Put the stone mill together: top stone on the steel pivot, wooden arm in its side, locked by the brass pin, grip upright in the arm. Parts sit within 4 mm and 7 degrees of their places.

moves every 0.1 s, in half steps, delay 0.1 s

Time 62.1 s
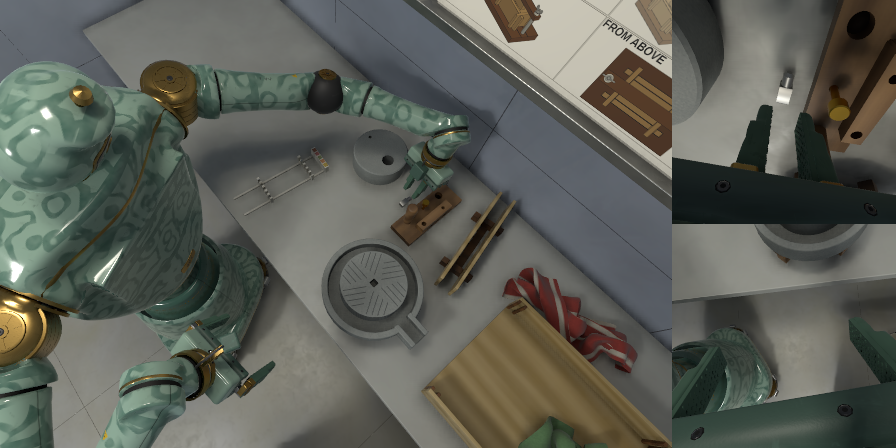C567 R466688271537584540574500433110e406669196 L557731372479596484560500420022e499674402

hold
L500510502
L499524504500500498500
L501538504
L502544502
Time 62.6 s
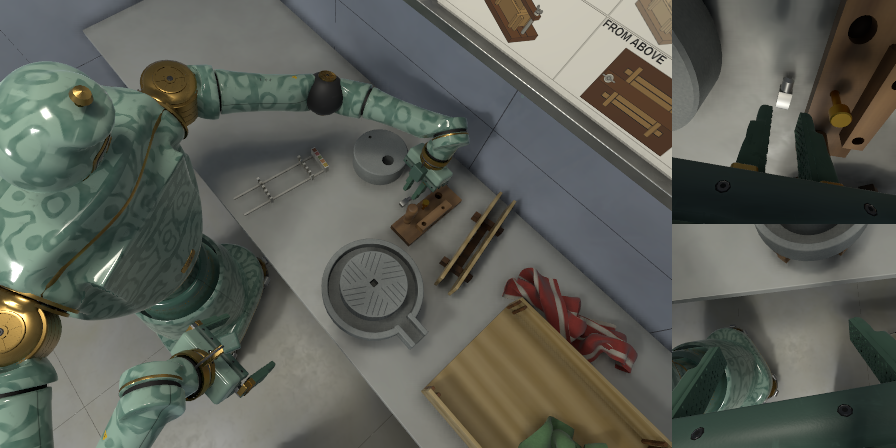C567 R466688271537584540574500433110e406669196 L557735372480597484560500420022e499676401

L500540500
L500534500
L500524502
L498516500
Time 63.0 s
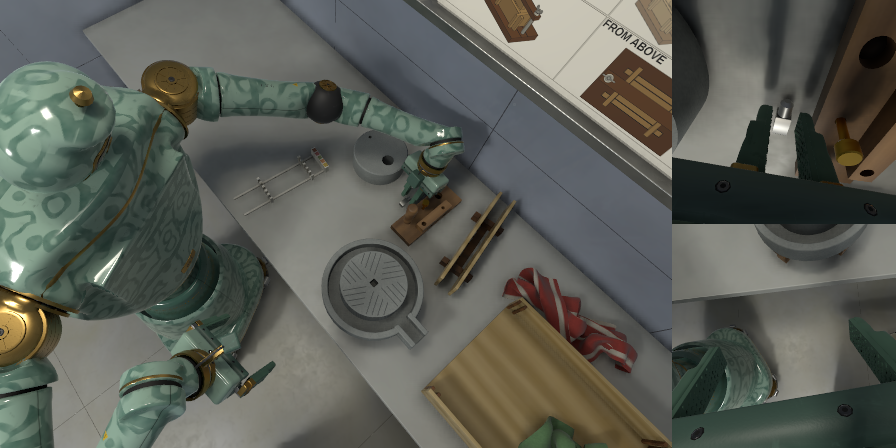C567 R466688271537584540574500433110e406669196 L557743372480597484560500420022e499679398

hold
L500500500
hold
hold
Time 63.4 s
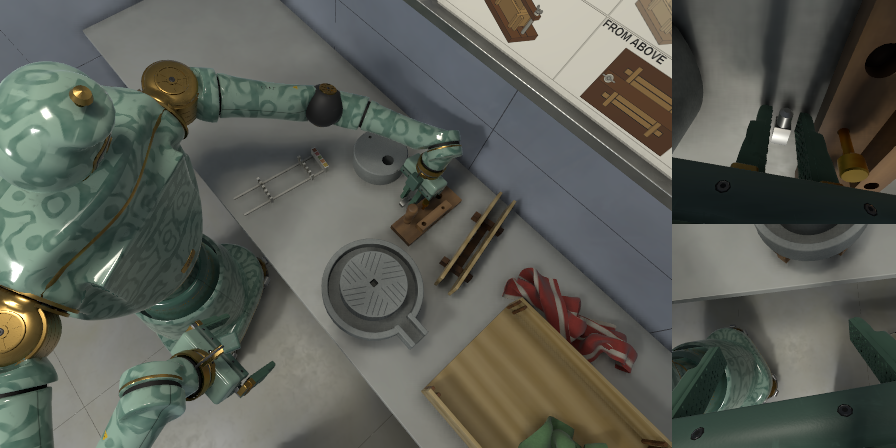C567 R466688271537584540574500433110e406669196 L557744372480597484560500420022e499680397

L500498500500498500478
hold
hold
hold
hold
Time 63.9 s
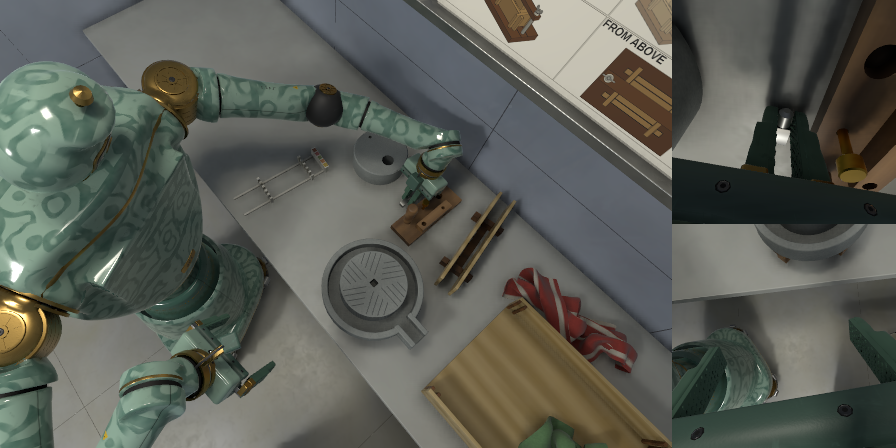C567 R466688271537584540574500433110e406669196 L557744372480597484561500421013e499680397

L500494502
L500486502
L498474502
L495460503
L491442505500502498500
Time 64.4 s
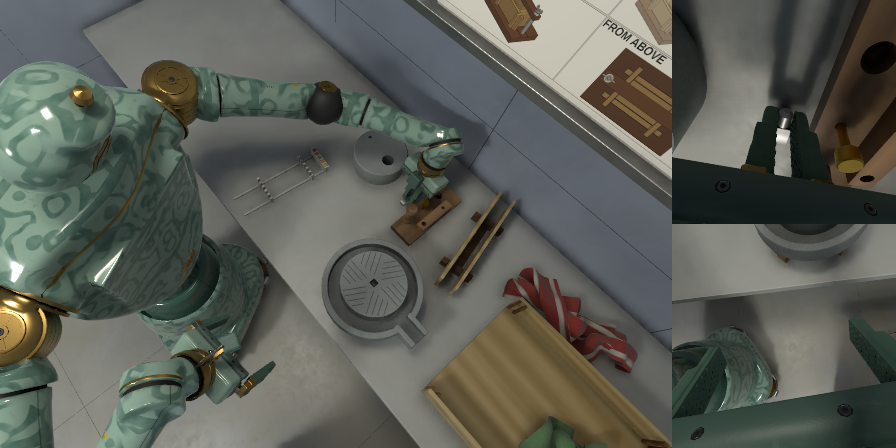C567 R467688271537584540574500433110e406669196 L557741373480597484561500421013e499678401

L485428506498504498500
L476420498497506493500e485484558
L465418489496510489500
L455416479493516483500
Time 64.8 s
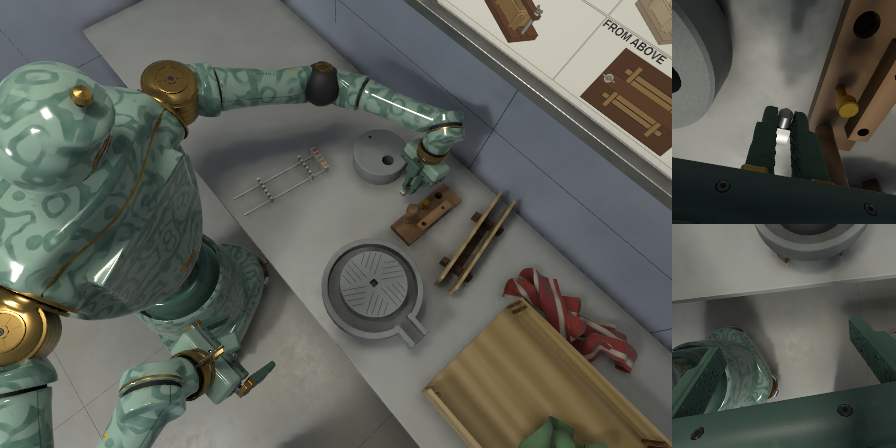C567 R467688271536584541574500433110e406669196 L553725372484597484558496419013e496674413

L448418468489522478500
L452432456489524476500
L463446448489524476500
L477464438489524476500
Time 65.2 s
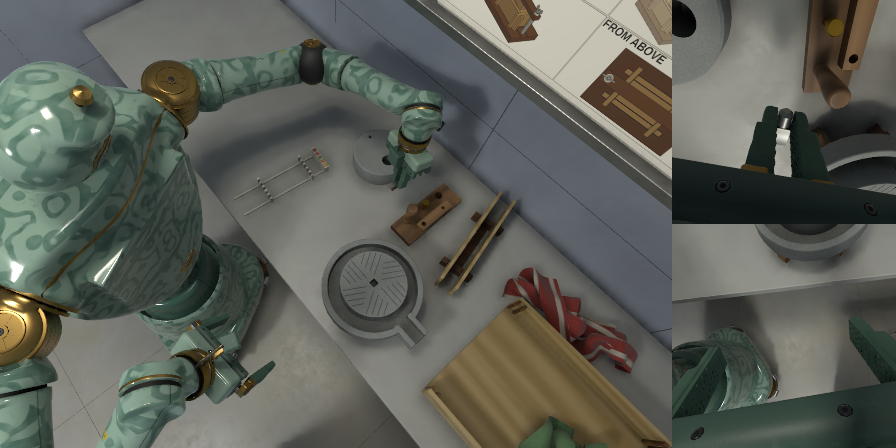C567 R466688271537584540574500433110e406669196 L543710365498598479543482411013e491672423

L488478431490524474500
L493486428488524472500
L495488426488524472500
L495490426488524474500
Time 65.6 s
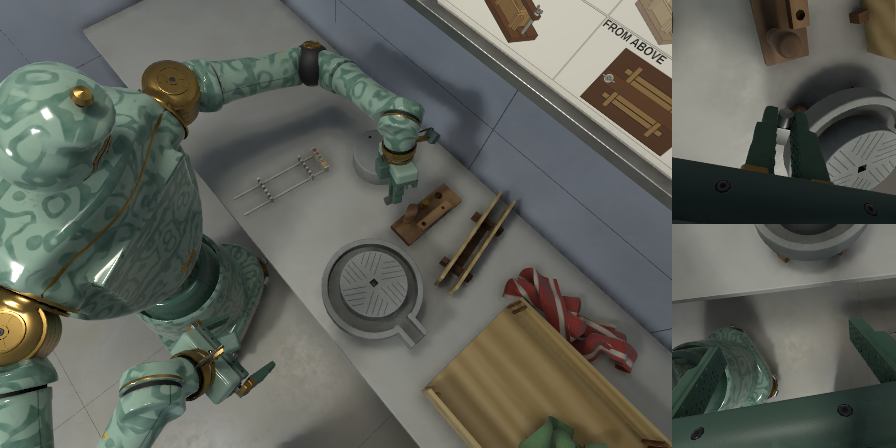C567 R466688271537584540574500433110e406669196 L541705350513595471521469407013e492675420

L497490427490526474500
L495490428490524472500
L493490428488524472500
L493488428488524474500
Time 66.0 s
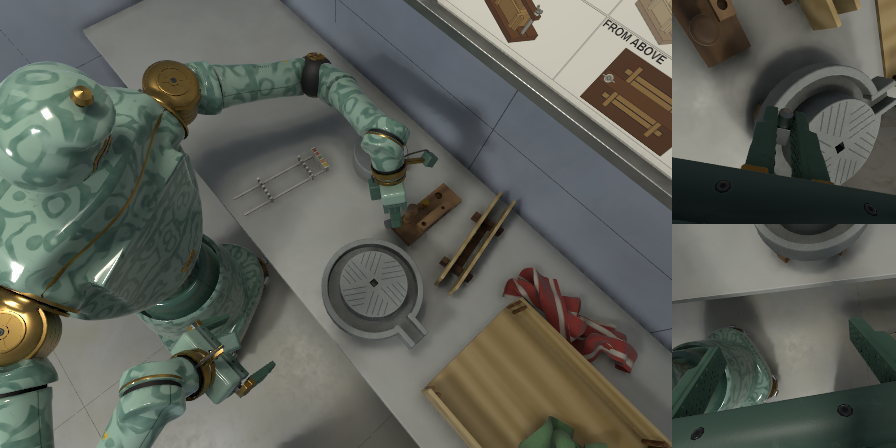C567 R467688271537584540574500433110e406669196 L540704334525589461497461408013e494678415

L493488428490524474500
L489490427490524474500
L488488429488524472500
L488488431488524472500
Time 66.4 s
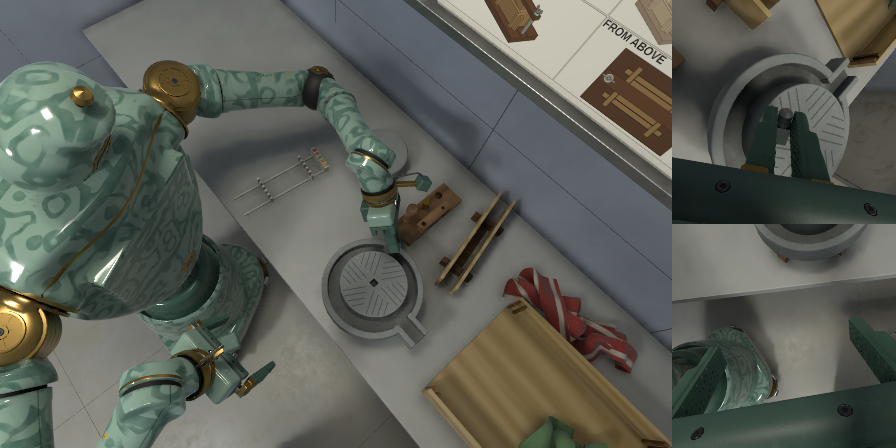C567 R466688271537584540574500433110e406669196 L538701318533580449472457414013e495682408

L486490431488524472500
L484492431490524474500
L484490431490524474500
L484490433490524472500
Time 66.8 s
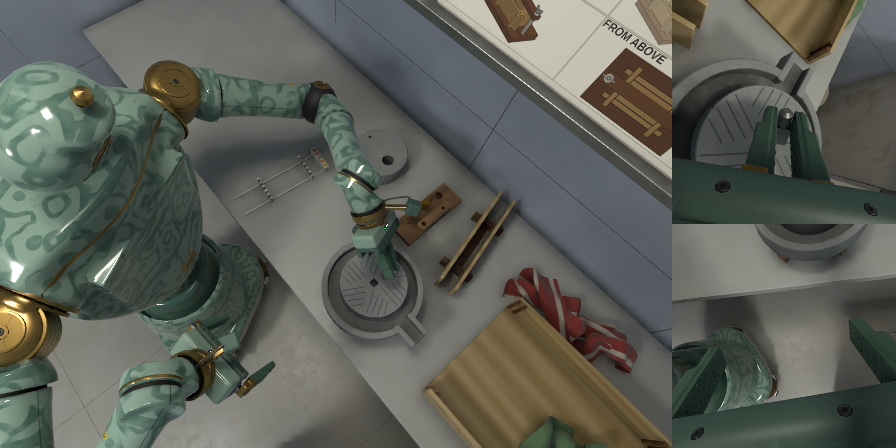C567 R466688271537584540574500433110e406669196 L536699302538568437448459425013e495687401

L482492434490524472500
L481494440489522476500
L484494447489520478500
L488494462492514485500
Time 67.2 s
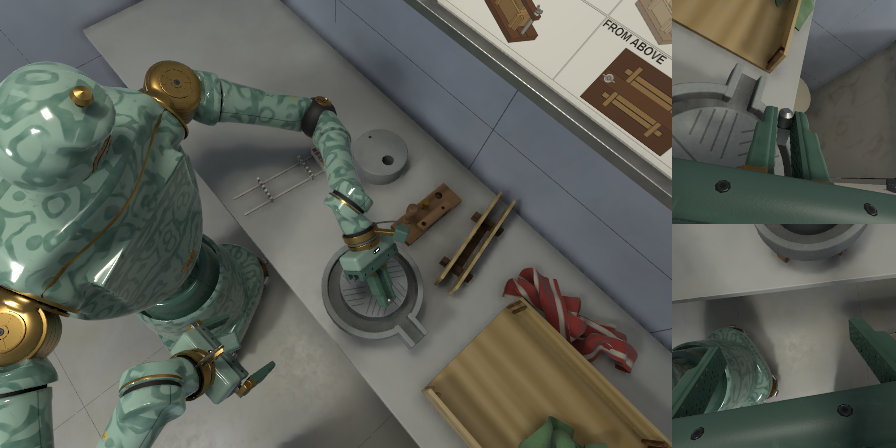C567 R466688271537584540574500433110e406669196 L532698288538556426429466438013e495691395

L491496476496508489500
L496496489
hold
hold
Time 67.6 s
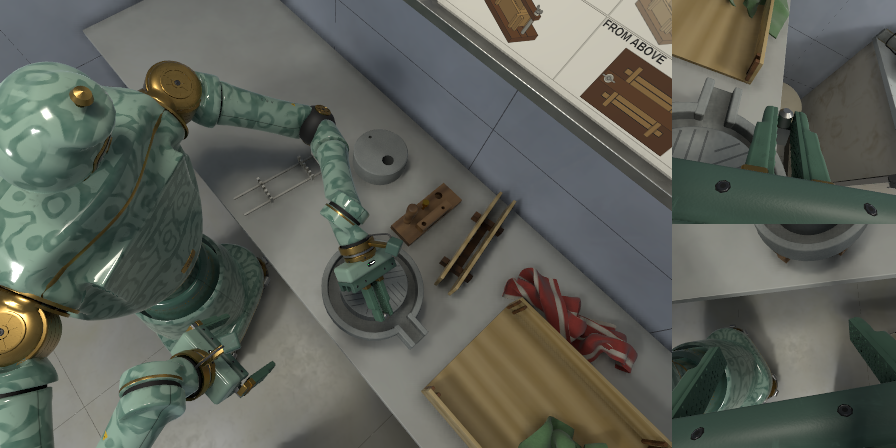C567 R466688271537584540574500433110e406669196 L531697284537551423424469443013e494692393

hold
B500499504
B498495514
B496489528
B495484542
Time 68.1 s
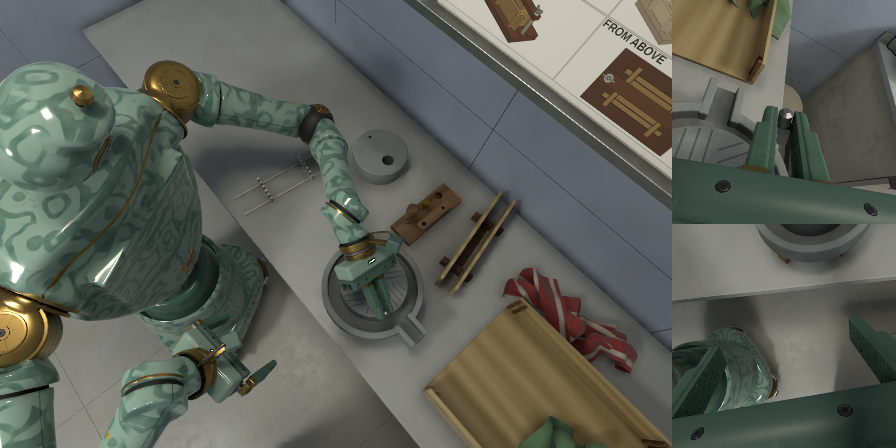C567 R467688273535584541576500435110e410669195 L531698287539551424426469441013e490692396

B495479554
B494476563
B493474570
B493472573
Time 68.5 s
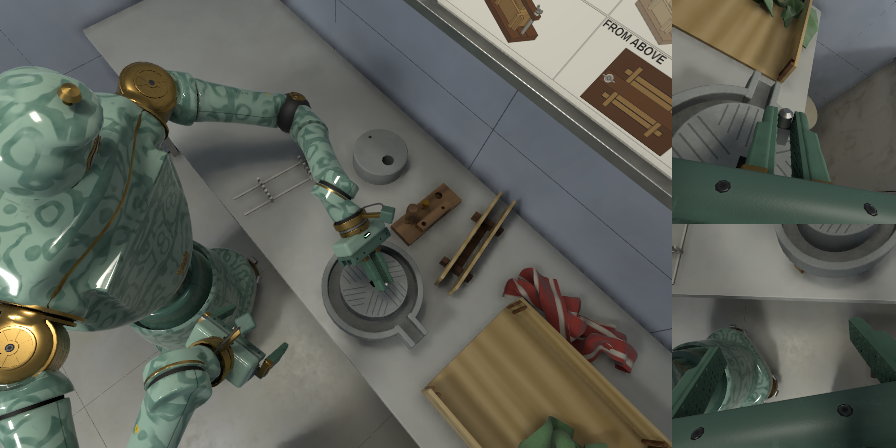C567 R472688280528584547586500448110e430669194 L532698305552551432437469429013e472692406

B493472572
B493474568
B493477561
B494482550
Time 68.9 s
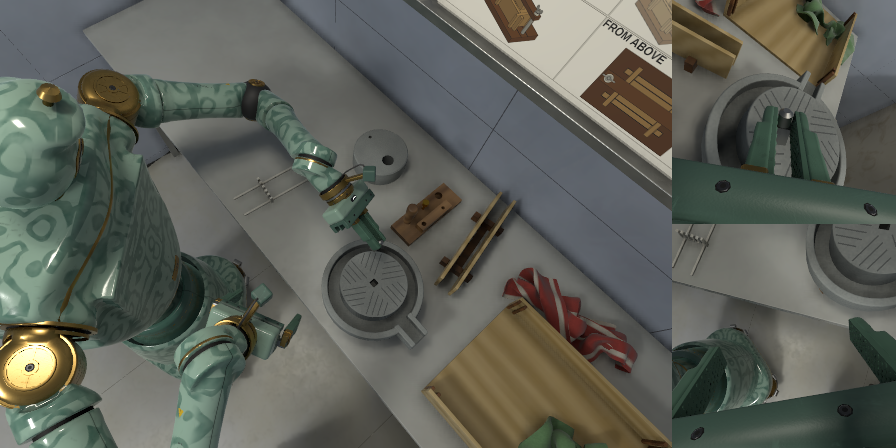C567 R475688290517584552595500468110e452669197 L529697327565551444453469417013e449692413

B496486537
B498491522
B499496509
hold
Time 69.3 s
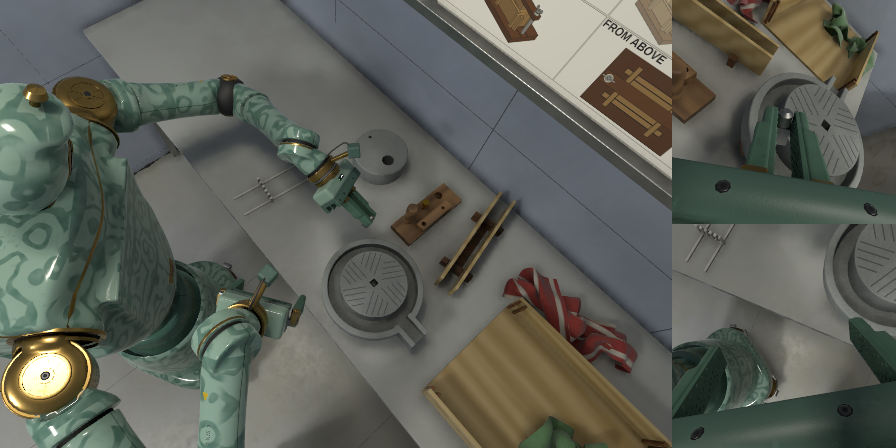C567 R476688294512584553597500477110e459669199 L526697336570551450461469413013e441692414

hold
hold
L500500490501504496500
L499500480502508490500
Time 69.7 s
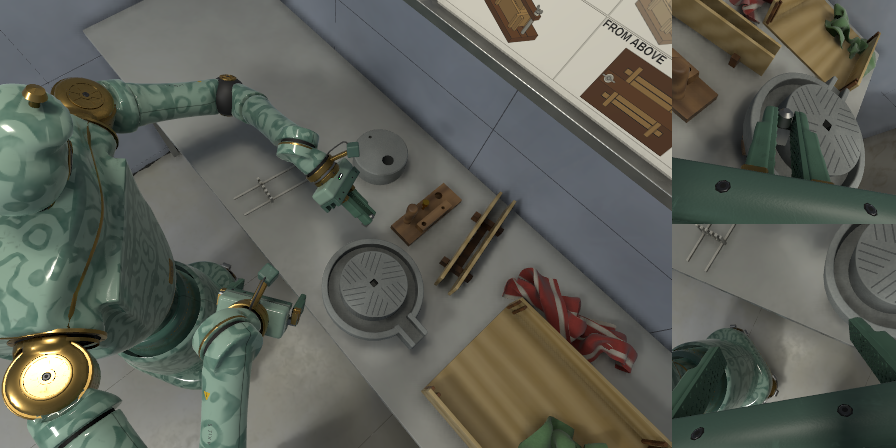C567 R476688294512584553597500477110e459669199 L526697336570551450461469413013e441692414

L501502464503514482500
L503504452501520478500
L503506442502522474500
L501508438503524470500
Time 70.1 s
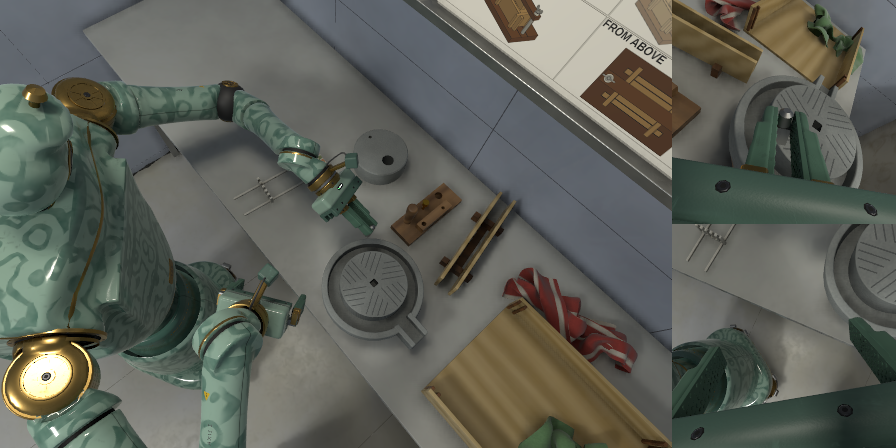C567 R475688294512584553597500477110e459669199 L526698327570543443447477418013e441696410

L499508437503526470500
L501506439502526472500
L501508443504522474500
L502512448503518478500
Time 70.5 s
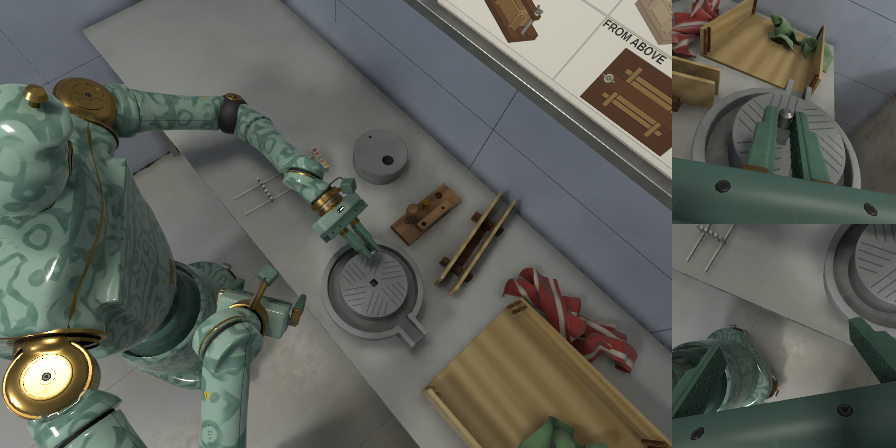C567 R475688294512584553597500477110e459669199 L527700314566530431429492430013e443699404

L504516460500512486500
L504518472499508492500
L502516484
L501512492
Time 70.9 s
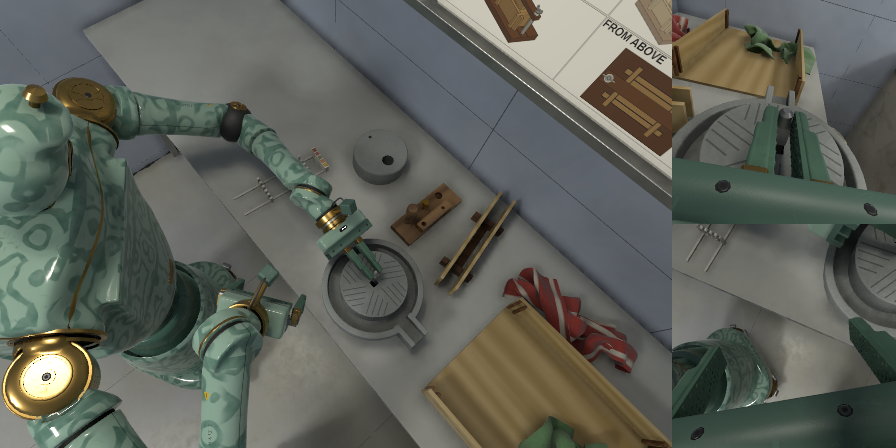C567 R476688294512584553597500477110e459669199 L528704306562524426423500436013e445700399

hold
hold
hold
L498502500
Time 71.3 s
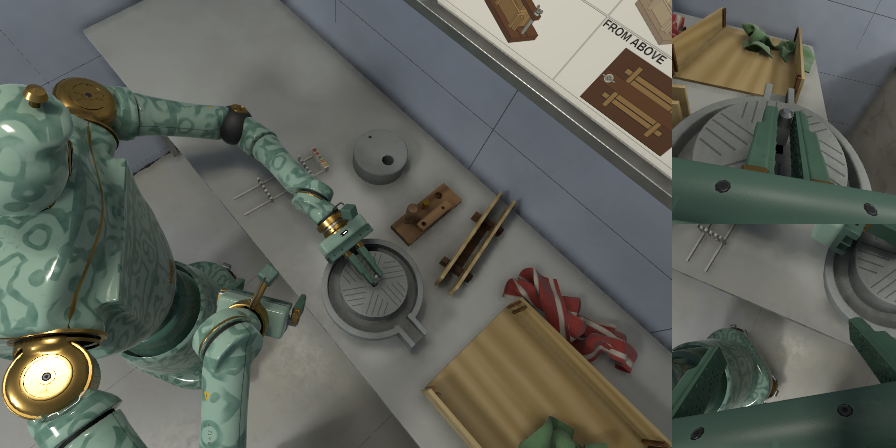C567 R475688294512584553597500477110e459669199 L528705306563524426423500436013e445700399

L500506498502500500500
L500510498
L500514498500500502500
L498518500
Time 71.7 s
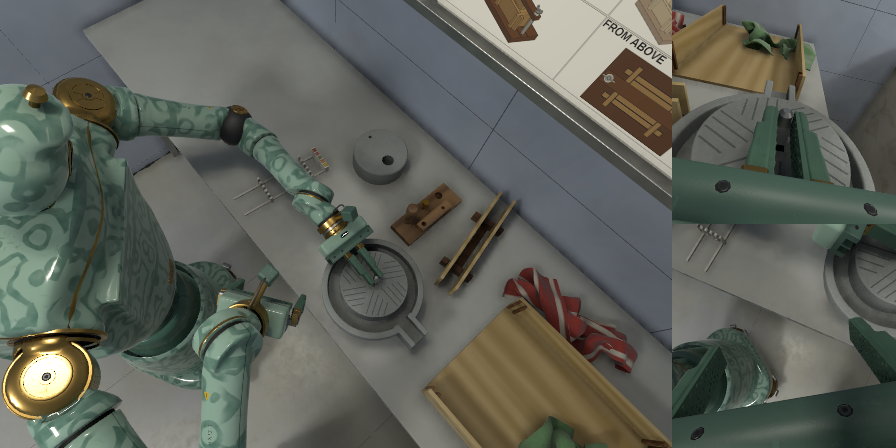C567 R475688294512584553597500477110e459669199 L529708305562525426423500436013e445700398

L498518500
L498516500
L498514498
hold
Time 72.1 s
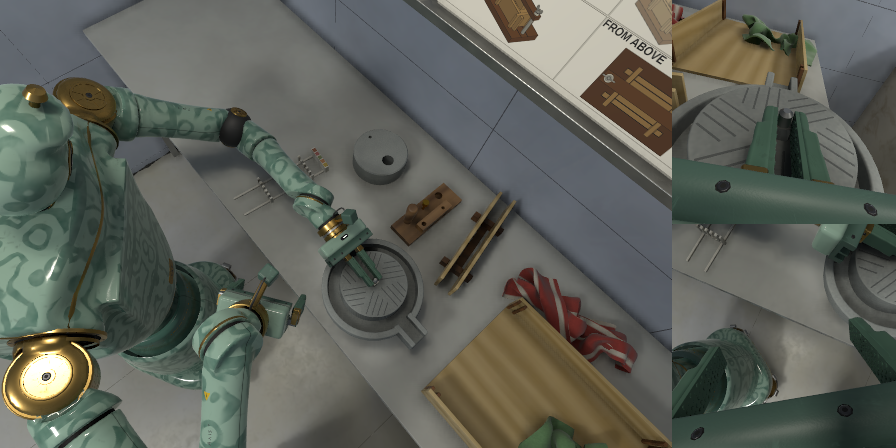C567 R476688294512584553597500477110e459669199 L529711305562525426424500436013e444702398

hold
hold
hold
L498498500500500500540
L498498500500500500540
